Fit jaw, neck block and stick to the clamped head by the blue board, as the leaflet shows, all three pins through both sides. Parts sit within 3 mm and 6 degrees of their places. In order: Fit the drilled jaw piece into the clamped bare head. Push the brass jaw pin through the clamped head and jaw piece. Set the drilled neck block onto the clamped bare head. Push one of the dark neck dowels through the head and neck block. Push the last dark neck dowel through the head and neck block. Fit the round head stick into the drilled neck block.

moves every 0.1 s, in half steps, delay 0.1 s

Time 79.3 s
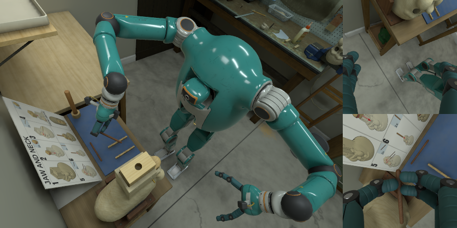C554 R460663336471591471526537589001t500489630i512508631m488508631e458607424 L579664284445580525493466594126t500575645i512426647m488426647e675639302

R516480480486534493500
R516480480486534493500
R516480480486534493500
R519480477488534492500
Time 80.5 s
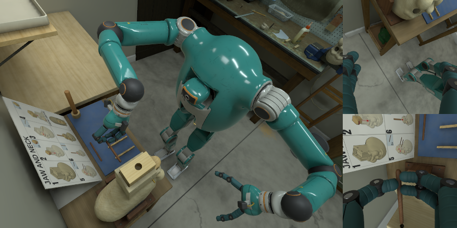C554 R470655323465588469568547557001t500489630i512508631m488508631e463607410 L579664284445580525493466594126t500575645i512426647m488426647e675639302

R505502493
R506502490503502503500
R506500492
R508500492
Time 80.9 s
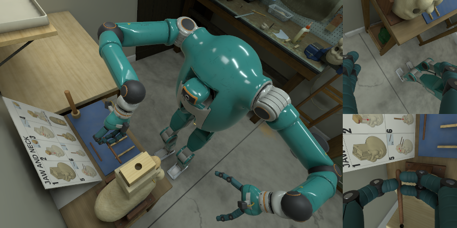C554 R471655322464588470567547557001t500489630i512508631m488508631e464607408 L579664284445580525493466594126t500575645i512426647m488426647e675639302

R508502492
R506500492
R506500492
R506500492
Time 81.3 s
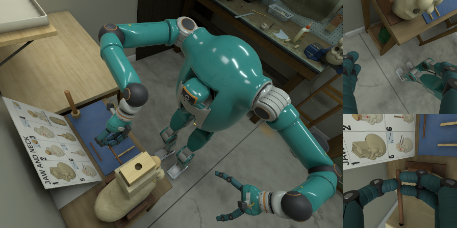C554 R473655320463588470567547557001t500489630i512508631m488508631e465607405 L579664284445580525493466594126t500575645i512426647m488426647e675639302

R508500492
R508500492
R506500490
R506500490
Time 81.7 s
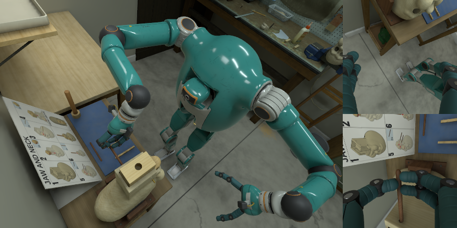C554 R474655318463588470567547557001t500489630i512508631m488508631e466607403 L579664284445580525493466594126t500575645i512426647m488426647e675639302

R506500492
R506500492
R506500492
R508500492
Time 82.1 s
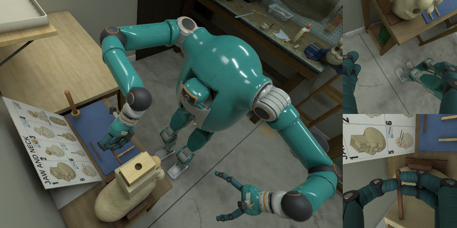C554 R476655316463588470567547557001t500489630i512508631m488508631e467607401 L579664284445580525493466594126t500575645i512426647m488426647e675639302

R508500492
R506500492t500508494
R506500492
R506500492
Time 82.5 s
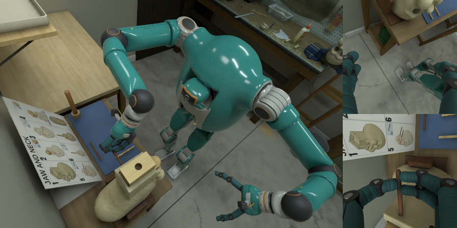C554 R477655315463588470567547557001t500489630i512508631m488508631e468607399 L579664284445580525493466594126t500575645i512426647m488426647e675639302

R508500490
R508502490
R506502492
R506500492
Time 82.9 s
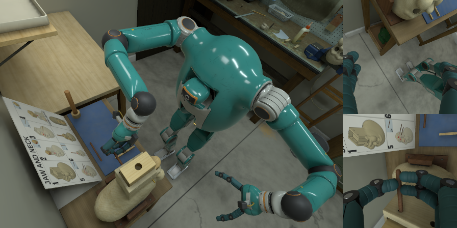C554 R479655313463588470567547557001t500489630i512508631m488508631e470607397 L579664284445580525493466594126t500575645i512426647m488426647e675639302

R506498492
R508500492
R508500492
R506500490
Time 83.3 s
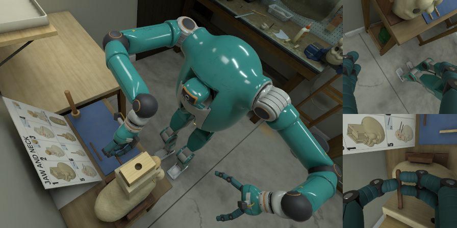C554 R480655311463588470567547557001t500489630i512508631m488508631e471607395 L579664284445580525493466594126t500575645i512426647m488426647e675639302

R506500490
R508500492
R508500492
R506500492
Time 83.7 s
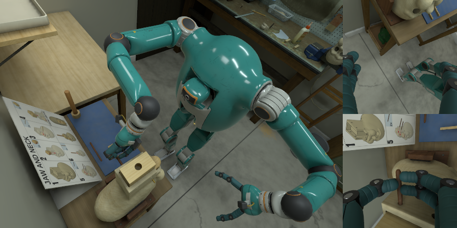C554 R482655309463588470567547557001t500489630i512508631m488508631e472607393 L579664284445580525493466594126t500575645i512426647m488426647e675639302

R506500492
R506500492
R508500492
R508500492
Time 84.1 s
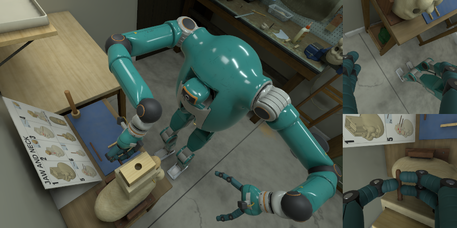C554 R483655307463588470567547557001t500489630i512508631m488508631e474607392 L579664284445580525493466594126t500575645i512426647m488426647e675639302

R506500492
R505500493
hold
hold
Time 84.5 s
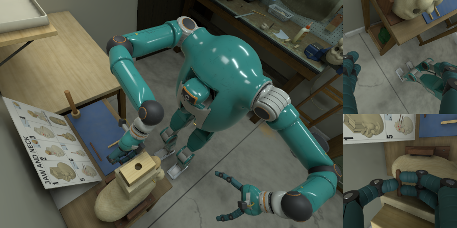C554 R485655306463588470567547557001t500489630i512508631m488508631e475607390 L579664284445580525493466594126t500575645i512426647m488426647e675639302

hold
Rt500504497i500497498m500497499
Rt500500499i500499500m500499500
Rt500498500i500502500m500502500
Rt500497500i500503500m500503500
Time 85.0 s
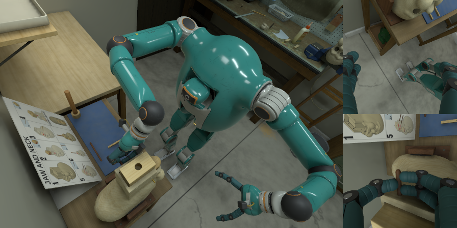C554 R485655305463588470567547557002t500489629i512508631m488508631e475607390 L579664284445580525493466594126t500575645i512426647m488426647e675639302

Rt500496500i500505500m500505500
Rt500494500i500508500m500508500
Rt500496500i500506500m500506500
hold
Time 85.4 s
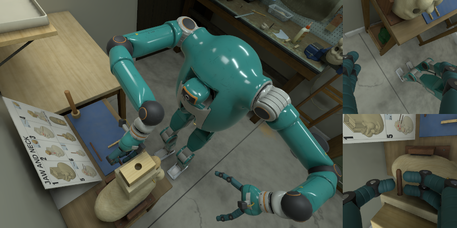C554 R485655305463588470567547557013t500484629i512514631m488514631e475607390 L579664284445580525493466594126t500575645i512426647m488426647e675639302

hold
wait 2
R498500502
R492500510
R479500525e480492527
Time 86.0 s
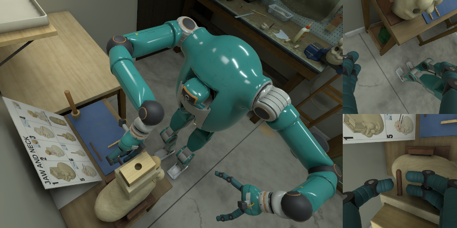C554 R485655306463588470567547557017t500482629i512516631m488516631e475607390 L579664284445580525493466594126t500575645i512426647m488426647e675639302

R467498536
R464496539
R467500526
R470498503500500498500
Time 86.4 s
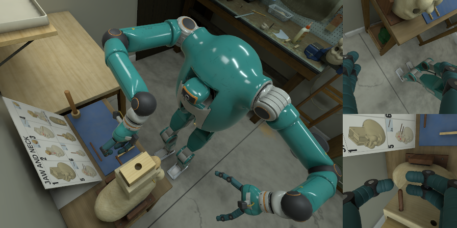C554 R478655313463588470567547557017t500482629i512516631m488516631e470606397 L579664284445580525493466594126t500575645i512426647m488426647e675639302

R480498486
R491498479
R503500479
R512500481
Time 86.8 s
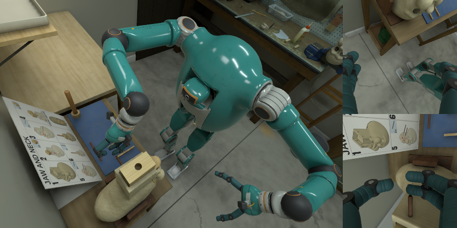C554 R474654311464588470568547557017t500482629i512516631m488516631e469606398 L579664284445580525493466594126t500575645i512426647m488426647e675639302

R516500482
R516500482
R514500482
R511500487
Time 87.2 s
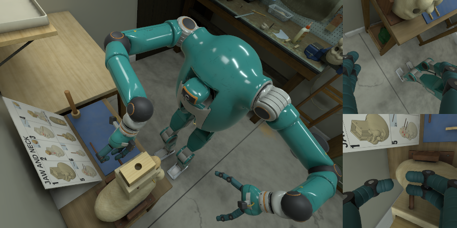C554 R478654306464588470568547557017t500482629i512516631m488516631e472606394 L579664284445580525493466594126t500575645i512426647m488426647e675639302

R506500492
hold
hold
R502500500
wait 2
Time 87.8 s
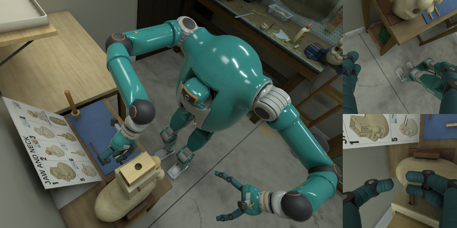C554 R479654305464588470568547557017t500482629i512516631m488516631e474606392 L579664284445580525493466594126t500575645i512426647m488426647e675639302

R490500510
R481500523
R467500536
R459502546
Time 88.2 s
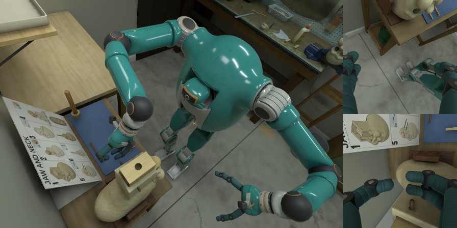C554 R476654308464588470568547557017t500482629i512516631m488516631e472606394 L579664284445580525493466594126t500575645i512426647m488426647e675639302

R461508552503500495500
R467514553506500492500
R464526559510500490500
R458538567511502487500
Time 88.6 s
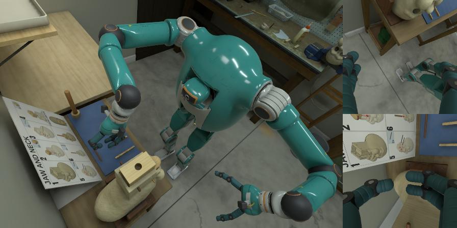C554 R468657320467590472569543558017t500482629i512516631m488516631e465607405 L579664284445580525493466594126t500575645i512426647m488426647e675639302

R454550566513502485500
R455560562513500485500
R457570553513500485500
R457576545513502485500
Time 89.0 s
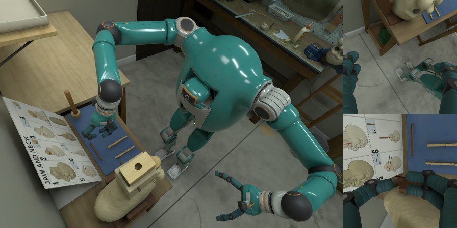C554 R459669334477596481574530561017t500482629i512516631m488516631e460612417 L579664284445580525493466594126t500575645i512426647m488426647e675639302

R457580537513502487500
R460582532511500487500
R462586529511500487500
R465586526509500488500
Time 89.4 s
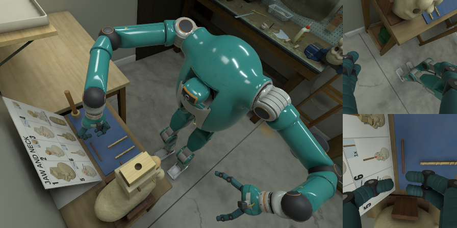C554 R450686343488599490577516562017t500482629i512516631m488516631e459620422 L579664284445580525493466594126t500575645i512426647m488426647e675639302

R472582521508500490500
R476574514505500495500
R483570508503500497500
R487568505503502497500
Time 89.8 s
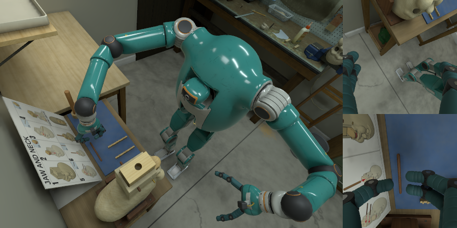C554 R444704347494600495578507563017t500482629i512516631m488516631e461629421 L579664284445580525493466594126t500575645i512426647m488426647e675639302

R490560500
R493550497500500500500
R496536499
R498520498
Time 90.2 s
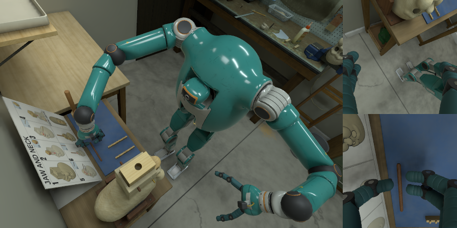C554 R442716347496600497578505563017t500482629i512516631m488516631e464636417 L579664284445580525493466594126t500575645i512426647m488426647e675639302

R500508500
hold
hold
hold
R500504500
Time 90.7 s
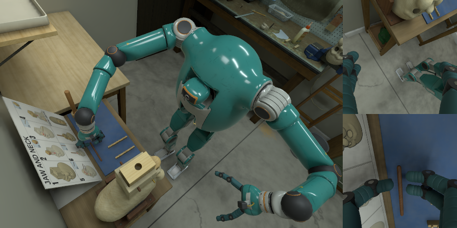C554 R442718347496600497578506563017t500482629i512516631m488516631e465637417 L579664284445580525493466594126t500575645i512426647m488426647e675639302

R500510500
R502512500
R500510500
R500510500
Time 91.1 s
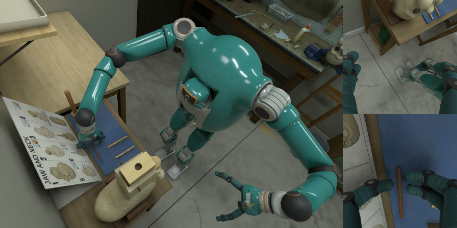C554 R442720347496600497578506563017t500482629i512516631m488516631e465638416 L579664284445580525493466594126t500575645i512426647m488426647e675639302

R500512500500500498500
R500512500
R500510498
R500510498
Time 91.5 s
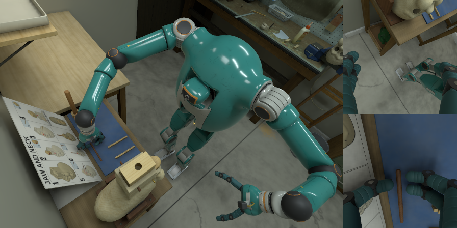C554 R442722347496600496578505562017t500482629i512516631m488516631e466639416 L579664284445580525493466594126t500575645i512426647m488426647e675639302

R500510500
R500500500
hold
hold
hold
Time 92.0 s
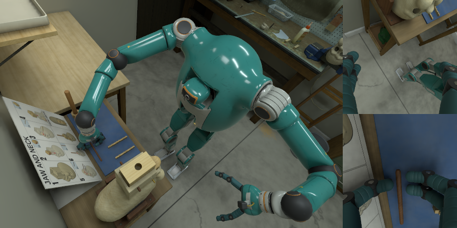C554 R442723347497600496578505563017t500482629i512516630m488516631e467640415 L579665284445580525493466594126t500575645i512426647m488426647e675639302

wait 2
Rt500502500i500498500m500498500
Rt500506500i500495500m500495500
Rm500495500
Ri500495500m500495500
Rt500503500i500495500m500495500
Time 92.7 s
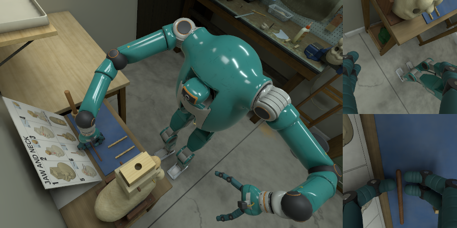C554 R442723347496600496578505563009t500487630i512513631m488513631e467640415 L579664284445580525493466594126t500575645i512426647m488426647e675639302

Rt500503500i500495500m500495500
Rt500501500i500495500m500495500
Rt500500499i500499499m500499499
R498502500t500502497i500499498m500498498
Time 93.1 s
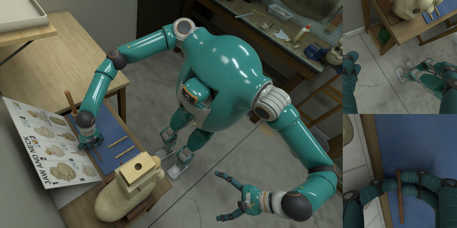C554 R442723347496600496578505563003t500489630i512508631m488509631e467640415 L579664284445580525493466594126t500575645i512426647m488426647e675639302

Ri500499498
R500502500t500504498i500498499m500498499
Rt500503499
R500504500
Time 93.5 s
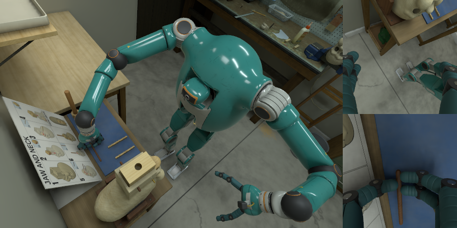C554 R442723347496600496578505562002t500489629i512508630m488508630e467640415 L579664284445580525493466594126t500575645i512426647m488426647e675639302

hold
hold
hold
R500492500t500504499i500497499m500497499
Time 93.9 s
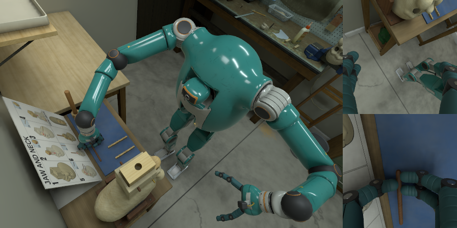C554 R442723347496600496578505562002t500489629i512508630m488508630e467640415 L579664284445580525493466594126t500575645i512426647m488426647e675639302

R502480502t500504498
R507460503498500502500t500505497i500496498m500496498
R515442503499500504500i500495498m500495498
R533424501494500508500t500506497
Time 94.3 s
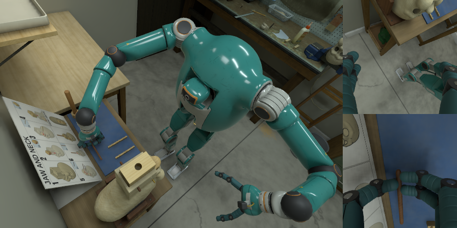C554 R443717347495600496578506562002t500489629i512508630m488508631e465638417 L579664284445580525493466594126t500575645i512426647m488426647e675639302

R551414501490500510500t500507496m500495497
R558410501489498513500i500494497m500494497
R558412501489498513500
R557412499489500513500t500508495m500493496
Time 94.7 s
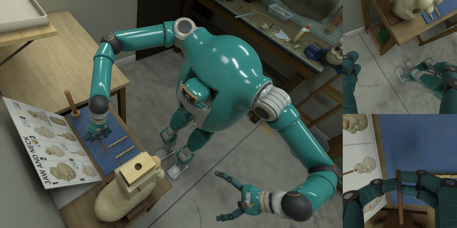C554 R454698347486598488576518562002t500489630i512508631m488508631e460628426 L579664284445580525493466594126t500575645i512426647m488426647e675639302

R557410499489500513500
R559412497489498513500
R555412491489498513500
R549412481489498513500
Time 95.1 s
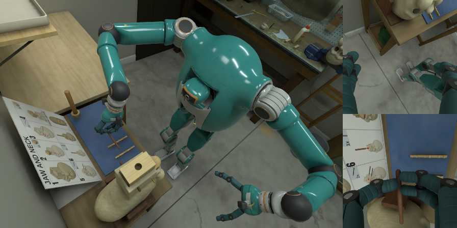C554 R466679346476595479573531561001t500489630i512508631m488508631e458620429 L579664284445580525493466594126t500575645i512426647m488426647e675639302

R547414471489500513500
R542418462490500510500
R535430457490498510500e514460452
R532452460494498508500
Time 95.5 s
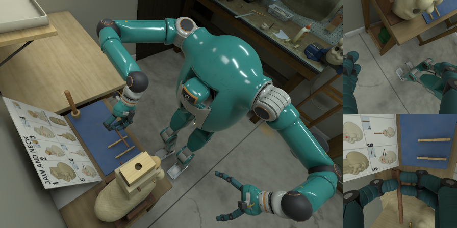C554 R476660339468590471569543558001t500489630i512508631m488508631e459612422 L579664284445580525493466594126t500575645i512426647m488426647e675639302

R527472467497500505500
R521488475
R513496485
R506500492
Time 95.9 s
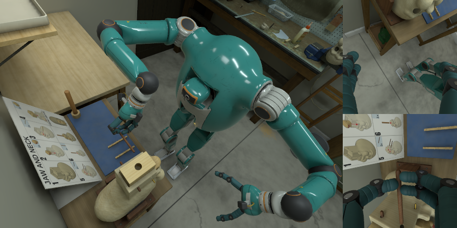C554 R481655332465588469568547557001t500489630i512508631m488508631e462608413 L579664284445580525493466594126t500575645i512426647m488426647e675639302

hold
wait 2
R500502500
R503504495500500502500
R506504492503500503500
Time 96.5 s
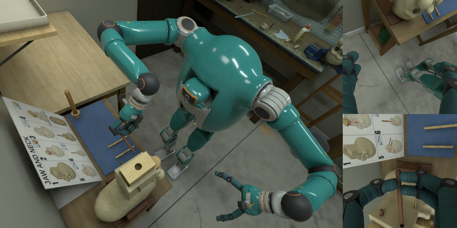C554 R482655331465588469568547557001t500489630i512508631m488508631e462608411 L579664284445580525493466594126t500575645i512426647m488426647e675639302

R508502490
R508500490
R506500490
R506500492
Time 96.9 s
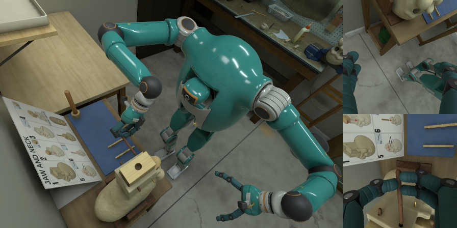C554 R483655330463588471567547558001t500489630i512508631m488508631e463608408 L579664284445580525493466594126t500575645i512426647m488426647e675639302

R508500492
R508500492
R508500490
R506500490
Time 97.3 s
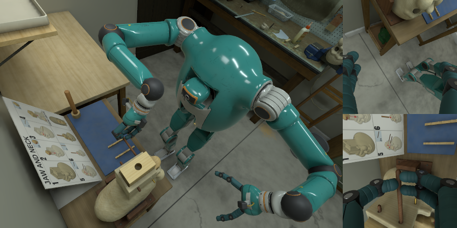C554 R485655328463588470567547558001t500489630i512508631m488508631e464608406 L579664284445580525493466594126t500575645i512426647m488426647e675639302

R506500492
R508500492
R508500492
R506500492
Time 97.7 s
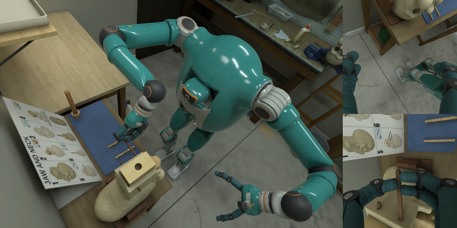C554 R486655326463588470567547558001t500489630i512508631m488508631e466608404 L579664284445580525493466594126t500575645i512426647m488426647e675639302

R506500492
R508500492
R508500492
R508500490
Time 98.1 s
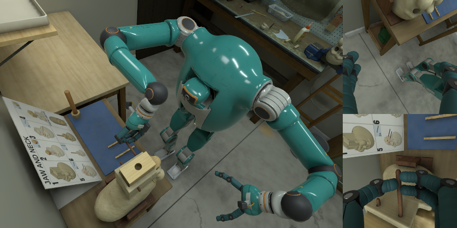C554 R488655324463588470567547558001t500489630i512508631m488508631e467608402 L579664284445580525493466594126t500575645i512426647m488426647e675639302

R508500490
R508500492
R506498492
R506498492
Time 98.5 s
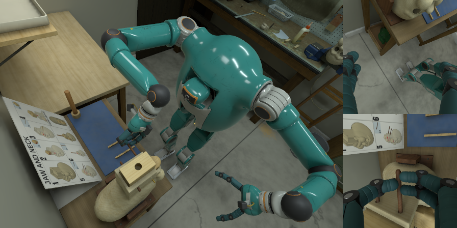C554 R490655322463588471567547558001t500489630i512508631m488508631e468608400 L579664284445580525493466594126t500575645i512426647m488426647e675639302

R508500492
R508500492
R508500490
R508500490
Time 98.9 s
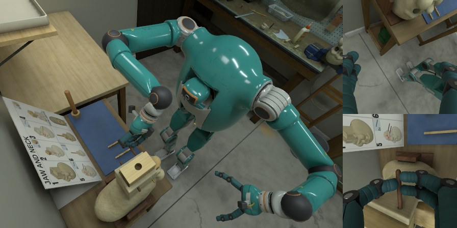C554 R491655320463588470567547558001t500489630i512508631m488508631e469608398 L579664284445580525493466594126t500575645i512426647m488426647e675639302

R508500492
R508500492
R506500492
R506500492
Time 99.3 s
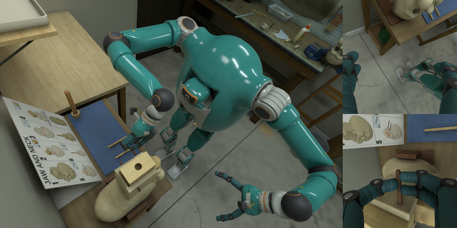C554 R493655318463588471567547558001t500489630i512508631m488508631e471608395 L579664284445580525493466594126t500575645i512426647m488426647e675639302

R508500492
R508500492
R508500492
R508500492
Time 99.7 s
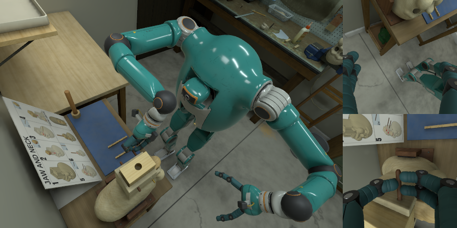C554 R494655316463588471567547557001t500489630i512508631m488508631e472608393 L579664284445580525493466594126t500575645i512426647m488426647e675639302

R508500492
R505500495
R503500497
hold
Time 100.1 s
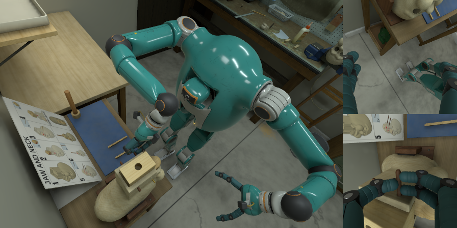C554 R496655315463588471567547557001t500489630i512508631m488508631e474608392 L579664284445580525493466594126t500575645i512426647m488426647e675639302

hold
hold
Rt500504497i500497498m500497498
Rt500501500i500499500m500499500
Rt500498500i500502500m500502500
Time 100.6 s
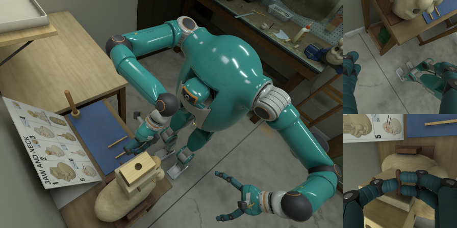C554 R496655315463588470567547557002t500489630i512508631m488508631e474608392 L579664284445580525493466594126t500575645i512426647m488426647e675639302

Rt500497500i500503500m500503500
Rt500496500i500505500m500505500
Rt500494500i500508500m500508500
Ri500506500
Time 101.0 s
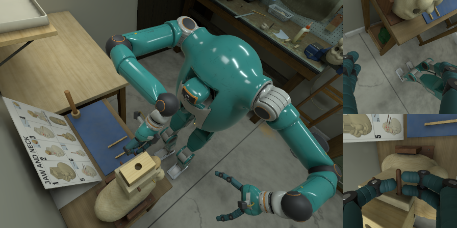C554 R496655315463588470567547558009t500486630i512511631m488511631e474608392 L579664284445580525493466594126t500575645i512426647m488426647e675639302

hold
Rt500499500
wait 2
R498500500
R490498510
